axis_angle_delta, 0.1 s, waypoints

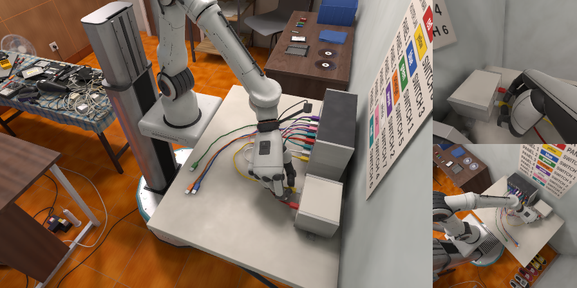R 575 -275 35, 49 -3 -87, -8 -100 -2, 0, tips 24 52 154, 26 81 157, 9 64 89, -15 62 79, -32 60 72. Base. Camera 557 -735 698, -29 62 -73, 93 37 -5

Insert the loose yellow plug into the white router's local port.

position: 0.3 0.1 0.0; rotation: -0.58 -0.47 -0.67 0.9; thumb: 0.0 0.6 -0.2; index: 0.1 -0.5 -0.2; middle: 0.0 0.0 0.0; ring: 0.0 0.0 0.0; little: 0.0 0.0 0.0
base: 0.0 0.0 0.0
